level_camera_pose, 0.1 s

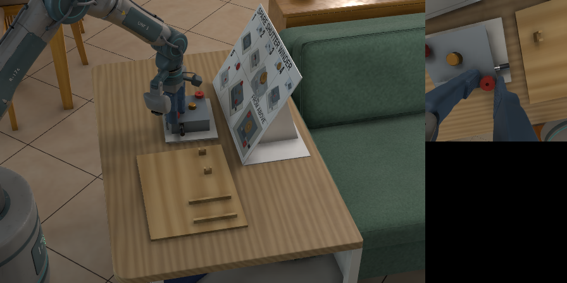R -131 1174 1619, -1 100 1, -36 0 -93, 34. Base. Camera 1239, -1 61 79, 100 2 0
R467794655499600501464500407034 B500500500

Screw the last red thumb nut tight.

R469794655500600500497500400034
